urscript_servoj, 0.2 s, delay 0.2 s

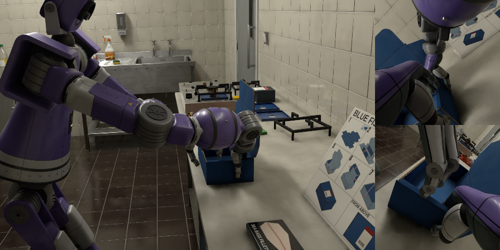R joints 79 19 -63 48 95 -69 -72, 571 -73 891, 0 0 -100, 4 100 0, 3, tips 16 39 122, 19 57 124, 4 58 122, -12 59 119. L joints 61 5 -73 103 -11 -99 70, 474 -82 958, 31 8 -95, -95 -3 -31, 59, tips 15 -10 124, 21 -84 125, 4 -84 126, -13 -85 122. Torso joints 494. Base. Camera 334 -1279 1420, 6 96 -28, 100 -8 -4
servoj([1.3729, 0.3373, -1.0980, 0.8399, 1.6503, -1.2065, -1.2642]) # right
rq_move(246) # right
set_thumb([0.016, 0.039, 0.122]) # right
set_index([0.019, 0.057, 0.124]) # right
set_middle([0.004, 0.058, 0.122]) # right
set_ring([-0.012, 0.059, 0.119]) # right
servoj([1.0641, 0.0845, -1.2720, 1.7924, -0.1899, -1.7254, 1.2281]) # left
rq_move(98) # left
set_thumb([0.015, -0.010, 0.124]) # left
set_index([0.021, -0.084, 0.125]) # left
set_middle([0.004, -0.084, 0.126]) # left
set_ring([-0.013, -0.085, 0.122]) # left
set_torso([0.494])
set_base([0.000, 0.000, 0.0000])

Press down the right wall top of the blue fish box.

servoj([1.3687, 0.3332, -1.0991, 0.8231, 1.6467, -1.1996, -1.2742]) # right
rq_move(255) # right
set_thumb([0.016, 0.045, 0.120]) # right
set_index([0.020, 0.054, 0.123]) # right
set_middle([0.004, 0.055, 0.121]) # right
set_ring([-0.012, 0.059, 0.120]) # right
servoj([1.0542, 0.0944, -1.2759, 1.7855, -0.1968, -1.7075, 1.2347]) # left
rq_move(97) # left
set_thumb([0.015, -0.009, 0.125]) # left
set_index([0.021, -0.083, 0.126]) # left
